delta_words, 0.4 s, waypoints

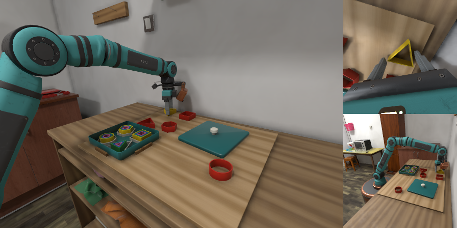R -26 301 899, 0 100 0, 20 0 98, 76. Base. Camera 340, -2 34 94, 100 5 0

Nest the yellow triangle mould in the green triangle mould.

R down 1 close 21
